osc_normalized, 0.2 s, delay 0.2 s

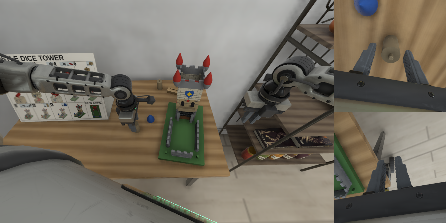R 460 -171 133, 0 -1 -100, 20 -98 1, 18. L 336 258 57, 0 1 -100, -94 -34 0, 50. Base. Head 20 53. Camera 110 25 525, 57 21 -79, 34 -94 0

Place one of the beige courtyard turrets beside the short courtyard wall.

[0.000, 0.000, 0.000, 0.000, 0.000, 0.000, 0.68, 0.000, 0.000, 0.000, 0.000, 0.000, 0.000, 0.10, 0.000, 0.000, 0.000, 0.000, 0.000]
